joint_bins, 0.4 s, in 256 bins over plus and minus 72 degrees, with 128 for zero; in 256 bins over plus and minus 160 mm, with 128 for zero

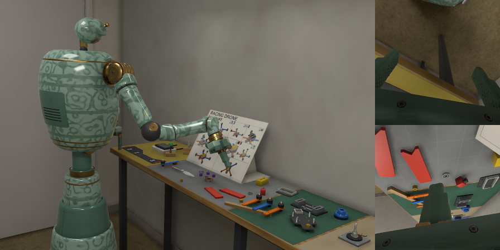R joints -8 37 36 86 36 -104 102, 231 -722 961, -11 -56 -82, 98 -20 0, 0. L joints 8 8 -43 110 65 -140 101, 287 66 906, 0 0 -100, 0 100 0, 110. Torso joints 474. Base. Camera -1305 -1501 1483, 82 54 -20, 55 -83 3

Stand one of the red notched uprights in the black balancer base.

125 128 128 127 127 133 128 76 128 128 128 128 128 127 128 255 127 128 128 128
